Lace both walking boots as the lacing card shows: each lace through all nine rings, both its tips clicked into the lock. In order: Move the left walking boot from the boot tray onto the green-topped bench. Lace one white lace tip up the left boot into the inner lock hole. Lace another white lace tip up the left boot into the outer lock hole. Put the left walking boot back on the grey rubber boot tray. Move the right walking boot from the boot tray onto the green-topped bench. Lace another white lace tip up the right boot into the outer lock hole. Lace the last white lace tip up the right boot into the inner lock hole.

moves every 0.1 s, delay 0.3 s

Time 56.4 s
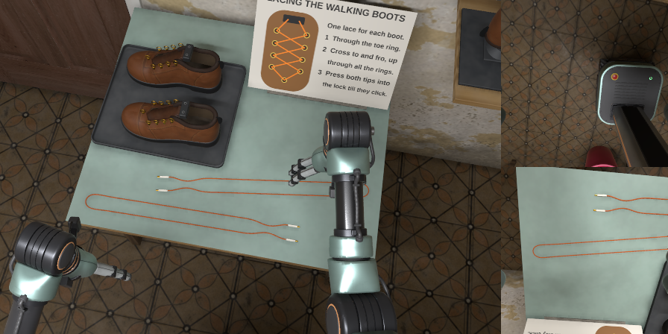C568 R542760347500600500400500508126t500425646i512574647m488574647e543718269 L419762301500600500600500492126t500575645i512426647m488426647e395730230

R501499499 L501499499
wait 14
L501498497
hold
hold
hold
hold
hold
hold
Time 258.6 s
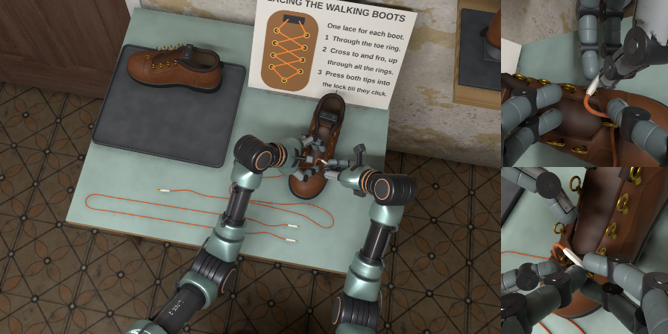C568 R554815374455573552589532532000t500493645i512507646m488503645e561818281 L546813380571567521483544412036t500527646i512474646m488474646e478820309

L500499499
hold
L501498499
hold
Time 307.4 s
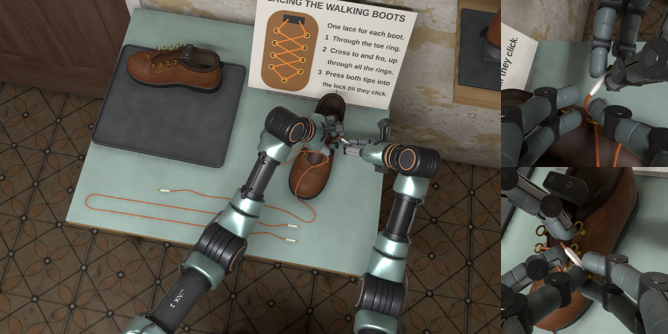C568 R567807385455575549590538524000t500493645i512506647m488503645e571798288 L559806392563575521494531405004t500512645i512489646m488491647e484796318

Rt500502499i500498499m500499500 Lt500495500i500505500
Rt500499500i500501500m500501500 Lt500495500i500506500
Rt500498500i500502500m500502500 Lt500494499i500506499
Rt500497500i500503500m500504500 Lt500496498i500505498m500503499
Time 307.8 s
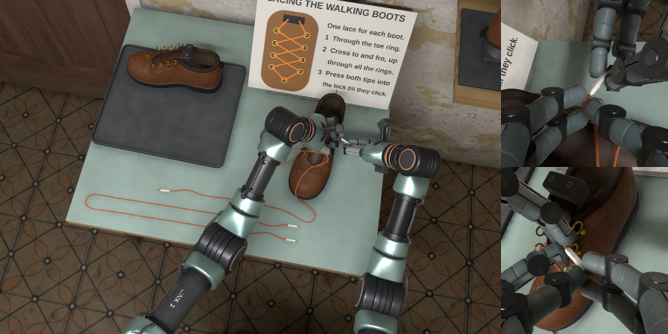C568 R567807385455575549590538524000t500493645i512507647m488503645e571798288 L559806392563575521494531405000t500508646i512494647m488497647e484796318

Rt500496500i500504500m500505500 Lt500492496i500508496m500506497
Rt500496500 Lt500490495i500510495m500508496
Rt500498500m500502500 Lt500491496i500509496m500507497
Rm500502501 Lt500493497i500507497m500505498
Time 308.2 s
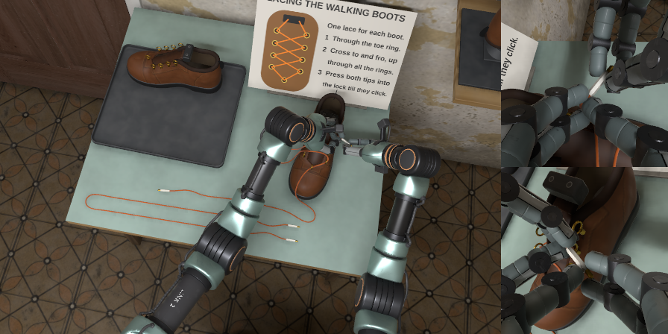C568 R567807385455575549590538524000t500490645i512509647m488505645e571798288 L559806392563575521494531405000t500507647i512495648m488498648e484796318

R501498497m500503501 Lt500495498i500505498m500503499
R504497495i500501499 L499498498499499500500
R508497493501500499500m500503501 L498495498496497498500
R510496492501499497500i500500499 L497492497493495495500
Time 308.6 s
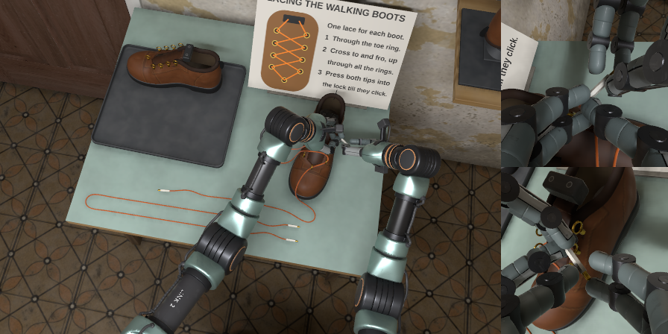C568 R567807385455575549590538524006t500487646i512512647m488509645e571798288 L559806392563575521494531405000t500506646i512496648m488500647e484796318

R510497492502496492500 L496488496489492491500
R509498493504493488500 L495484495486489489500
R508500494505491484500 L494482494484488488500
R508500495505490482500 L494482494483488487500
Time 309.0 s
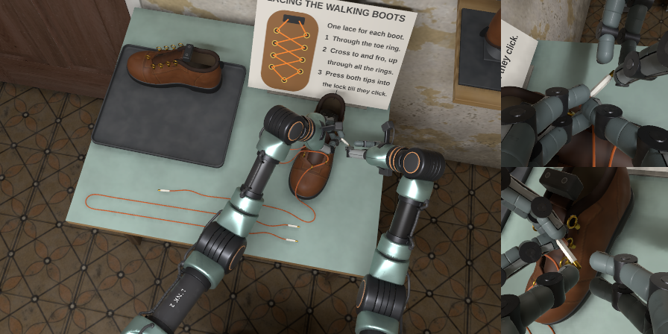C568 R571806383457576549590535525008t500487646i512512646m488512646e573799287 L558804391565574519500524403000t500506646i512496648m488500647e482796319

R507501496505490482500 L494482494482488487500
R505501496505491484500 L495481494483488487500
R504501497504494488500 L495479493486488485500
R502500498502496492500 L497478493489488482500
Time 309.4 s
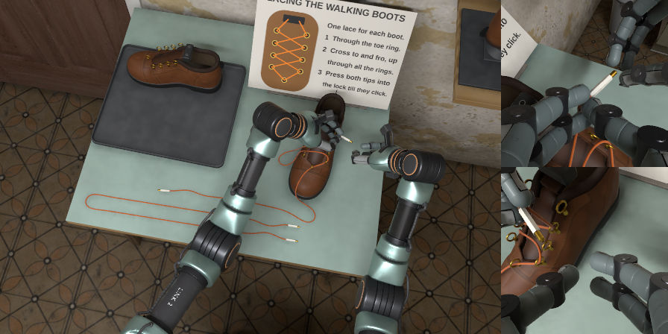C568 R575806380469582549592512539008t500487646i512512646m488512646e571800287 L556797389574566514519498402000t500506646i512496648m488500647e479798321

R501499498501498496500 L499474492495490478500
L500471492500490475500
L500468491504490473500
L501466490505490473500
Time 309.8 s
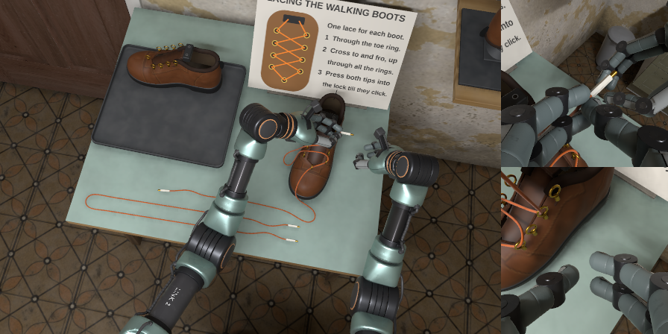C568 R576807380478584550588496546008t500487646i512512646m488512646e569802287 L555788387584551515533473409000t500506646i512496648m488500647e477806319

R500499499 L502463490505492475500t500493497i500506497m500504498
L502460491504494479500t500494497m500503498
L502455491502496484500t500495498i500505498
L501451490500497489500
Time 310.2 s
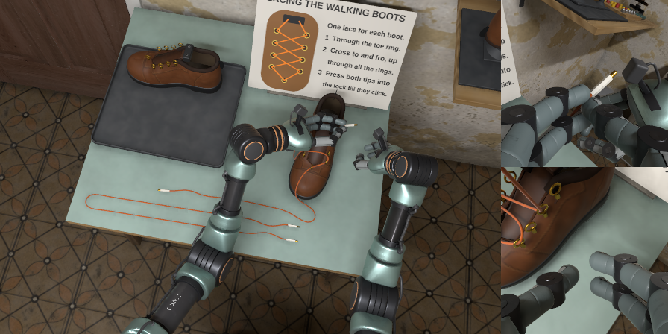C568 R577807380478584550588495547008t500487646i512512646m488512646e569802287 L555774384594517529533463413000t500506646i512496648m488500647e477818312

L501449490500498492500
L500450492500499493500
L493458500500497492500
R499499499 L484470511500494491500
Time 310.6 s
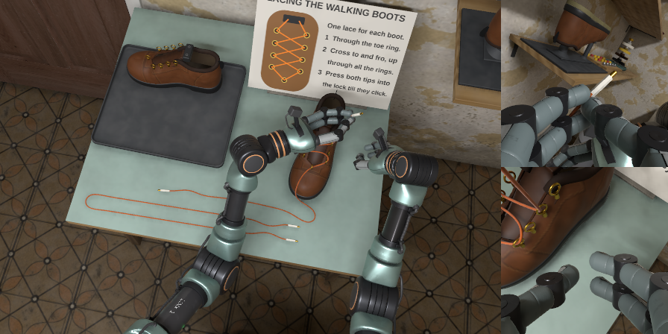C568 R577807380478584550588495546008t500487646i512512646m488512646e569802287 L556755381594497535530457415000t500506646i512496648m488500647e481814311

L472484525500491490500
L463498536500489490500
L456511540500488491500t500494498i500506498
L454518537500490493500
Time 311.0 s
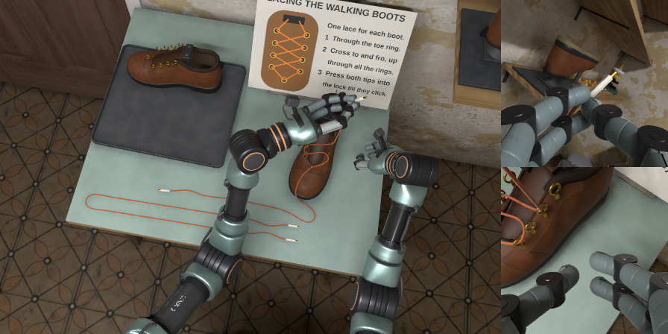C568 R577807380478584550588495546008t500487646i512512646m488512646e569802287 L552739383591486540530454417000t500506646i512496648m488500647e479810315

L452526530t500495498
L453533522501498500500
L457544517501501504500
R499499499 L467549512501503507500
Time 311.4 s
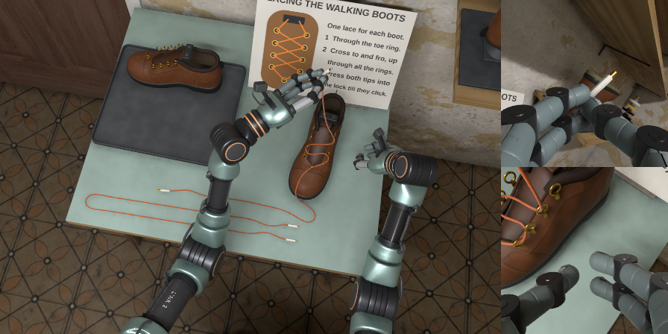C568 R577807380478584550588495546008t500487646i512512646m488512646e569802287 L535744400582477553536449422000t500506646i512496648m488500647e465816319

R497499501 L476557509501505510500
R493498504 L485557506500507512500
R485497508500501499500 L493556505498510516500
R477496513500501498500 L499552506497512519500
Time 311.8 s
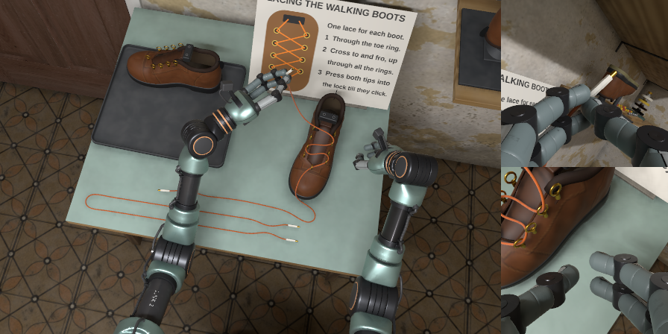C568 R576807380478584550588495546008t500487646i512512646m488512646e569802287 L519763408584482551538453420000t500506646i512496648m488500647e448824319

R471495516500501497500 L505545507496514521500t500494497
R468495517500501496500 L510539506495516522500i500506497m500504498
R466495515500500496500 L515534503497516521500t500493497i500507497m500505498
R467495513500500496500 L517533499501515519500
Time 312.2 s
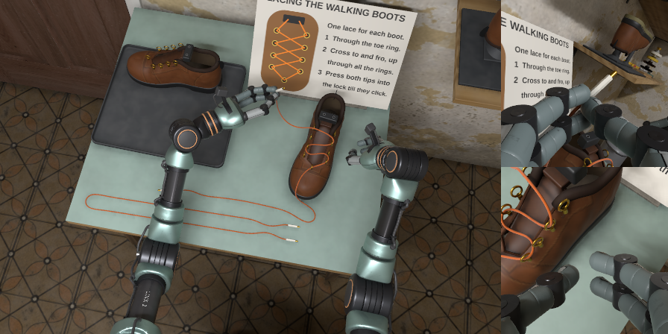C568 R569806385480584550589494546008t500487646i512512646m488512646e563798290 L517787411593503537536460415000t500506646i512496648m488500647e444820322

R472495509501500496500 L519531495505513516500t500492496i500508496
R479496506501500497500 L521528493508512513500t500491496m500506497
R488497503 L522527493509512511500
R495498501 L521526494508511509500t500493497i500506497m500505498
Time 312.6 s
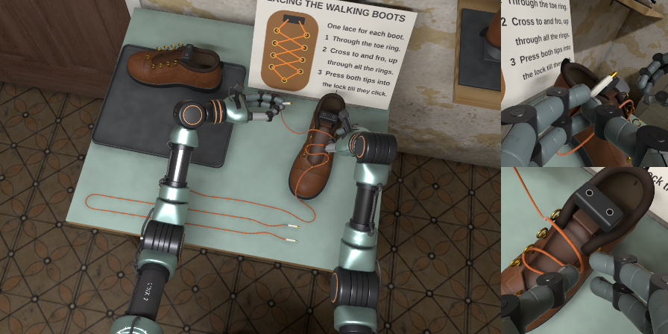C568 R556805392485586549588489545008t500487646i512512646m488512646e554790293 L523803411594530516526469409000t500506646i512497648m488500647e451808328

L517522496506507507500m500504498
R500499498 L512516499504504504500
L507509500
L504504500501500501500
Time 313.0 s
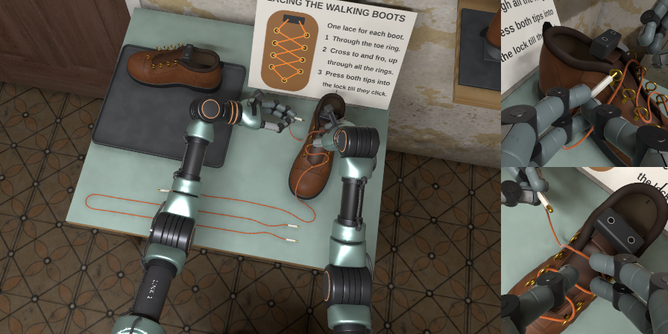C568 R552804394487586550588487545008t500487646i512512646m488512646e552789293 L532815409591541506514483402000t500505646i512497647m488500647e457801329

hold
hold
hold
Lt500495498i500505498m500503499
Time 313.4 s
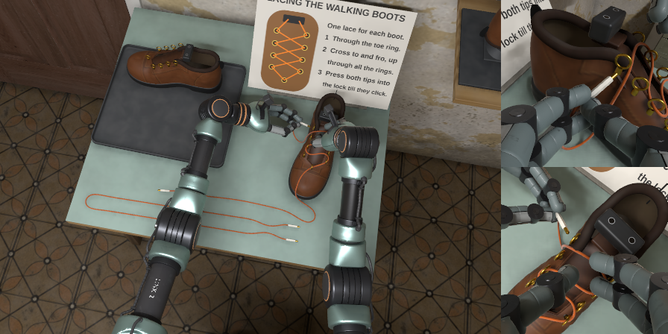C568 R552804394487586550588487545008t500487646i512512646m488512646e552789293 L534819409590543505512486402000t500505646i512497647m488500647e459798330

hold
R502499498 L501498497
hold
hold
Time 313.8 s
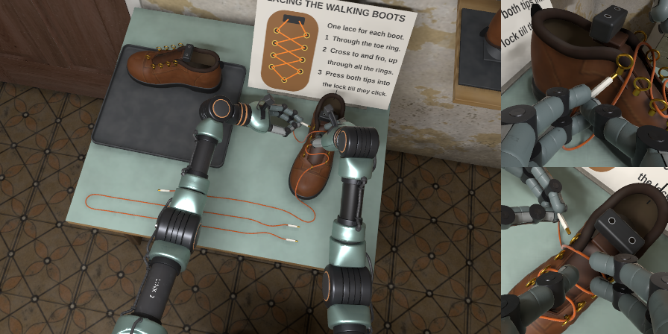C568 R552804394487586550588487545008t500487646i512512646m488512646e552789293 L534819409590543505512486402000t500505646i512497647m488500647e459798330

L500499497
hold
L500499497499500500500
R499501500501501498500 L500499497498499498500m500504498
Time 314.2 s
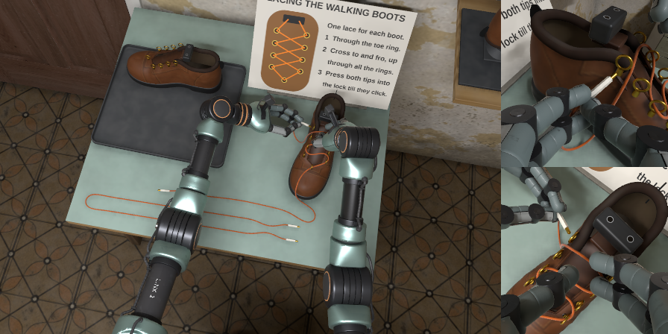C568 R552804394487586550588487545008t500487646i512512646m488512646e552789293 L535819409590543505512486402000t500505646i512497647m488500647e459799330

R497503501503502495500 L500498497497499496500t500494497
R495505502504503494500 L501499496495498494500
R495505502503504494500 L502497495494498493500
R497503501502503496500 L504498493495498494500i500506497
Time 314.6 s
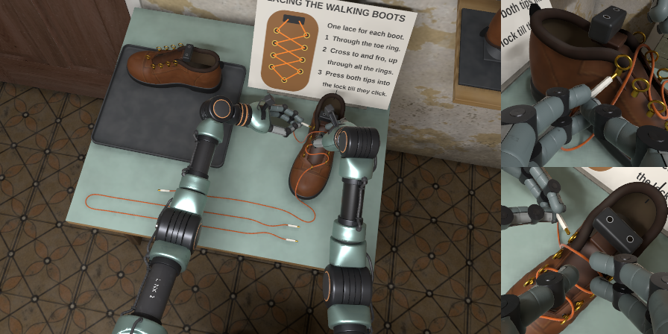C568 R552805394488586550588486545008t500487646i512512646m488512646e552789293 L535819409590543505512485402000t500505646i512497647m488500647e459799329

R499500500501501498500 L506494493
R501499499 L508495493m500504498
L509493493t500493497
R500501500 L509494492
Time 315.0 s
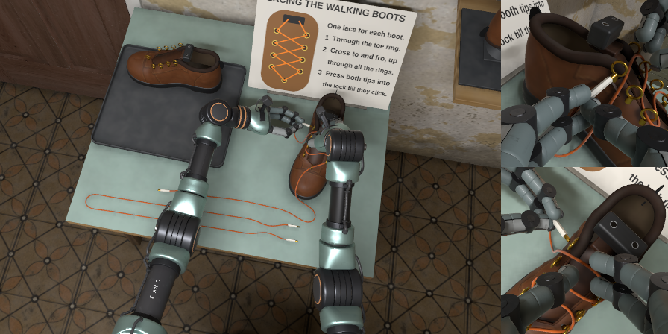C568 R551807396497584554589478540008t500487646i512512646m488512646e548792293 L536818408593535504513476404000t500505646i512497647m488500647e458802329

R499504501 L508494492
R498506503501501499500 L507495493
R498506503502501498500 L506495494
R498504502 L504496495
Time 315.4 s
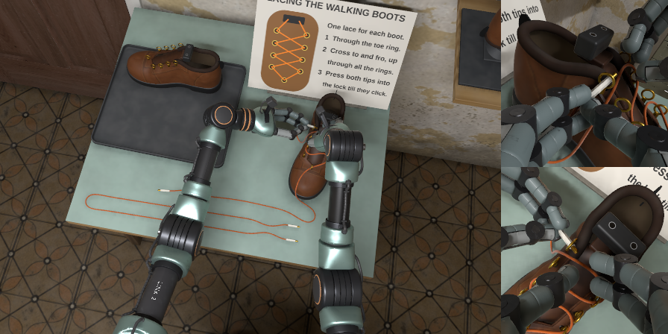C568 R551808396497584554589477540008t500487646i512512646m488512646e547792293 L539816405594535504513476404000t500505646i512497647m488500647e460806327

R499502501 L503497497
R500501500
R501500499
hold
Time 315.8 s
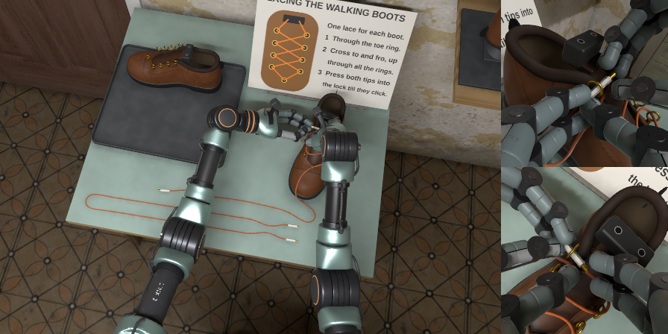C568 R550810398500584555588475539008t500487646i512512646m488512646e546792293 L541815403594535504514476404000t500505646i512497647m488500647e461807326

hold
R500499498501501502500
R500500498501502504500
R501501498502503505500
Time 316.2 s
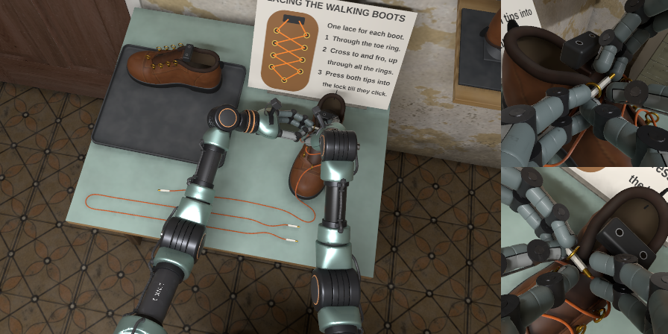C568 R550810398500584555588475539008t500487646i512512646m488512646e547792293 L541815403594535504513476404000t500505646i512497647m488500647e461806326

R501501498502503504500
hold
R500499498500500501500
hold
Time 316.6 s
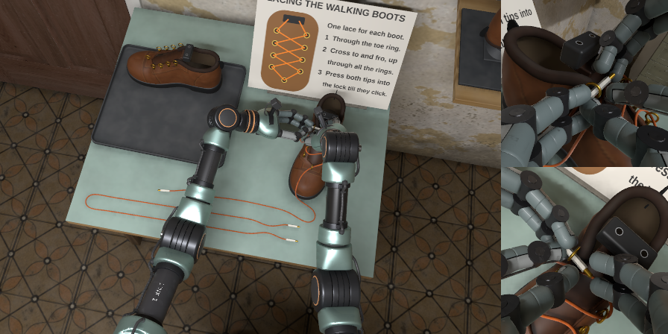C568 R550811398497582557591479536008t500487646i512512646m488512646e547795292 L541815403594535504513476404000t500505646i512497647m488500647e461806326

Rt500505500i500496501m500496501
hold
Rt500505500i500496500m500495500
Rt500505500i500494500m500494500
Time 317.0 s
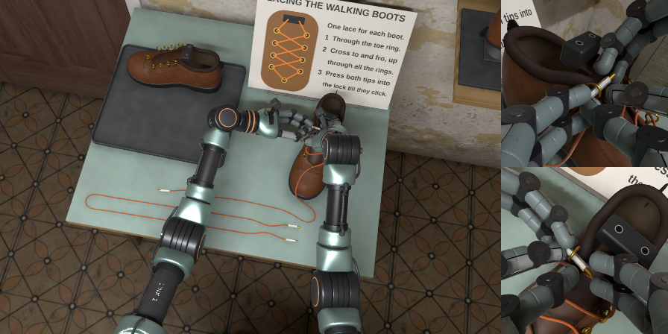C568 R550811398496582557591480535008t500487646i512512646m488512646e547795292 L541815403594535504513476404000t500505646i512497647m488500647e461806326

Rt500500499i500499500m500494500
Rt500500499i500499499m500494499
Rt500503499i500496498m500498499
Rt500508498i500493498m500498498
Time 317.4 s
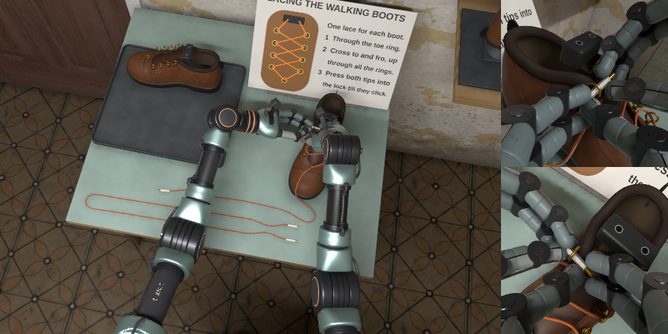C568 R550811398496582557591480535000t500492646i512509647m488507647e547795292 L541815403594535504513476404000t500505646i512497647m488500647e461806326

Rt500510496i500491497m500496497
hold
Rm500496498
hold
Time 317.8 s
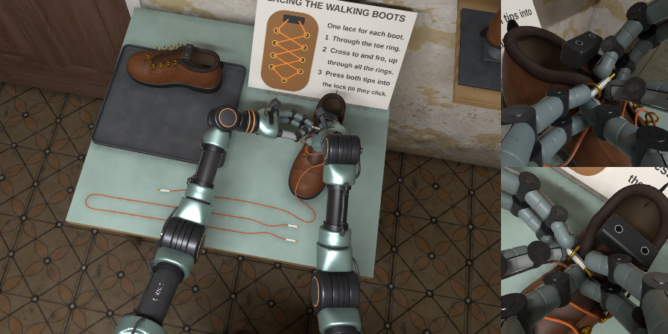C568 R550811398496582557591480535000t500492646i512508647m488503646e547795292 L541815403594535504513476404000t500505646i512497647m488500647e461806326

Lt500495498i500504498m500502499
Lt500501499i500499499m500497499
Lt500505500i500494500m500492500
Lt500506500i500493500m500491500
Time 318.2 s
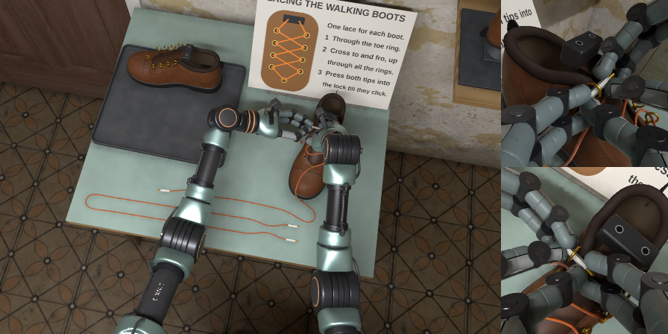C568 R550811398496582557591480535000t500494645i512508647m488502645e547795292 L541815403594535504513476404000t500505646i512497647m488500647e461806326

Lt500507501i500493500
Rt500507497i500492497m500497499 Lt500507501
Rt500505499i500494498m500499500 L501498497t500507502i500499500
Rt500503499i500495498 Lt500507502
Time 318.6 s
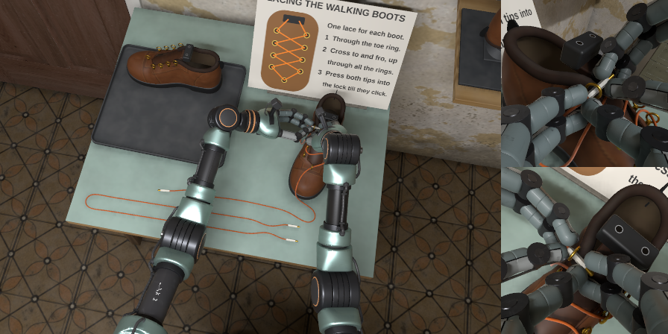C568 R550811398496582557591480535000t500494645i512508647m488502645e547795292 L541815404594535504513476404000t500507644i512492647m488493646e461806326

Rm500499500 L499498497
R500499499500499501500t500504498 L495498498
R501498498 L490497498
L485496499t500503501i500498500m500497500
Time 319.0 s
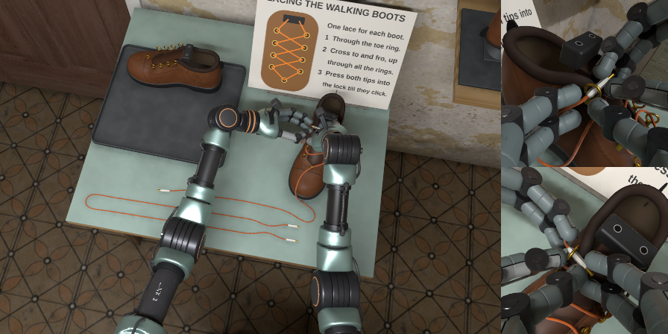C568 R550811398496582557591480535000t500493646i512508648m488503646e547795292 L541815403594535504513476404005t500511645i512489647m488490647e461807326

R503497497 L484496499t500509500i500489500m500489500
R504495496500501499500 L486496499t500512499i500485500m500484500
R506493495 L491497499t500510499i500487500m500487500
R507493494
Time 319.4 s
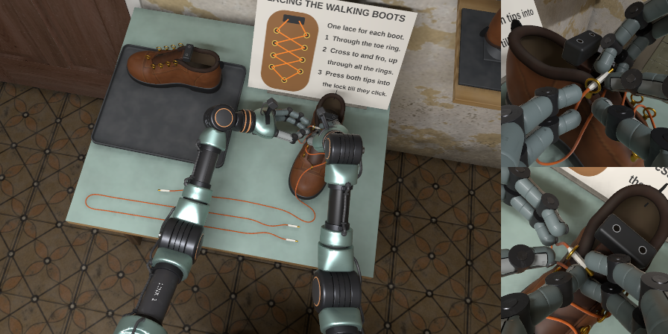C568 R550811398495582557591481536000t500493646i512508648m488503646e548795292 L537814404594535504513476404010t500516646i512489647m488489647e458808326

R506494495
R504496496
R502497497
hold
